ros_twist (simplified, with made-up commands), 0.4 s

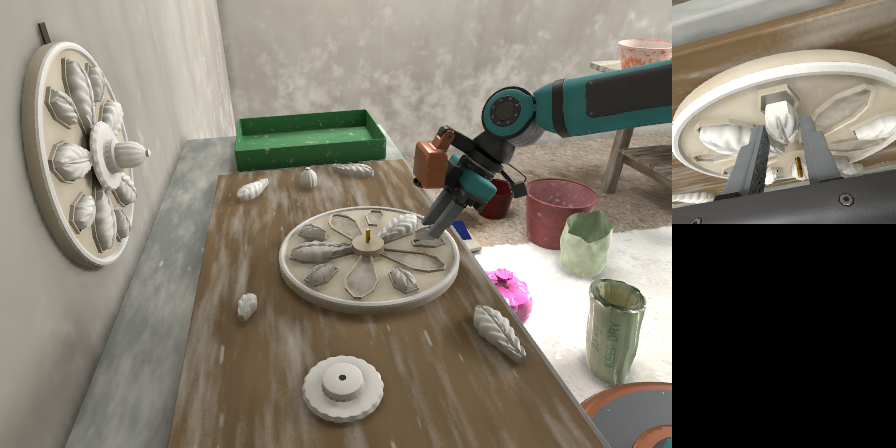R 555 -225 62, 54 9 -83, -16 99 1, 29. Camera 700 495 488, 3 -86 -50, -100 -2 -4

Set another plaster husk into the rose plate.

twist: {linear: {x: 0.000, y: 0.001, z: -0.025}, angular: {x: 0.00, y: 0.00, z: 0.00}}
gripper: {position: 0.000}
